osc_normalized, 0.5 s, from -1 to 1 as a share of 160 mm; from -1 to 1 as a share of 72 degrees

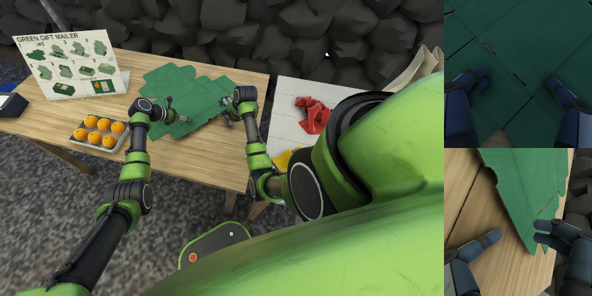R 632 -336 832, 76 8 -65, 65 -15 74, 46, tips 0 -32 130, 12 31 130, -12 31 130. L 709 -115 823, 46 -32 -83, -61 -79 -3, 101, tips 0 59 146, 12 -58 146, -12 -59 147. Base. Head -29 60. Camera 89 -33 1545, 44 -24 -87, -48 -88 0

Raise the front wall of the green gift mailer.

[0.046, 0.026, -0.007, -0.092, 0.025, 0.135, 0.29, 0.000, 0.000, 0.000, 0.000, 0.000, 0.000, 0.000, 0.000, 0.000, 0.000, 0.000, 0.000, 0.000, 0.000, 0.000, -0.37, 0.000, 0.000, 0.000, 0.000, 0.000, 0.000, 0.000, 0.008, -0.004, 0.000, 0.000, 0.000, 0.000, 0.000]
